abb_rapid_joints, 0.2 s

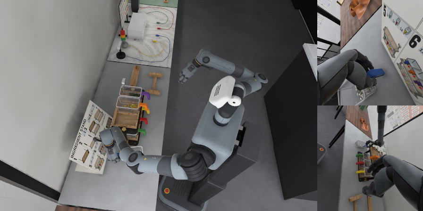R joints -50 56 50 140 104 -71 -68, 330 -398 380, 29 -11 -95, 33 94 0, 44, tips 16 16 124, 26 77 125, 6 77 124, -13 41 66. L joints 54 22 -77 47 73 -87 155, 562 194 65, -5 -31 -95, 54 -81 24, 24, tips 17 -24 124, 25 -65 124, 6 -64 124, -14 -62 121. Torso joints 859. Base. Camera 142 534 1462, 20 -51 -84, -90 -43 5
T_ROB_R: MoveAbsJ [-50.4,56.3,50.4,139.7,104.4,-70.7,-68.4], vmax, fine, tool0;
T_ROB_R: g_MoveTo 44.1;
T_ROB_R: Set_thumb [16.4,16.1,123.8];
T_ROB_R: Set_index [26.2,76.7,125.0];
T_ROB_R: Set_middle [5.6,76.8,124.5];
T_ROB_R: Set_ring [-13.1,40.5,66.4];
T_ROB_L: MoveAbsJ [54.2,22.5,-77.3,47.2,73.4,-86.9,155.1], vmax, fine, tool0;
T_ROB_L: g_MoveTo 23.6;
T_ROB_L: Set_thumb [16.6,-24.4,123.6];
T_ROB_L: Set_index [25.1,-64.8,124.4];
T_ROB_L: Set_middle [5.6,-64.1,124.2];
T_ROB_L: Set_ring [-13.9,-61.8,121.2];
Set_torso [858.7];
Set_base [0.0,0.0,0.0];

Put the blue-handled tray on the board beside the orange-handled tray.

T_ROB_R: g_MoveTo 44.0;
T_ROB_R: Set_thumb [16.5,16.2,123.8];
T_ROB_R: Set_ring [-13.2,40.5,66.1];
T_ROB_L: g_MoveTo 21.5;
T_ROB_L: Set_thumb [16.6,-24.0,123.4];
T_ROB_L: Set_index [25.1,-63.3,124.4];
T_ROB_L: Set_middle [5.6,-60.1,124.2];
T_ROB_L: Set_ring [-14.0,-61.8,120.7];
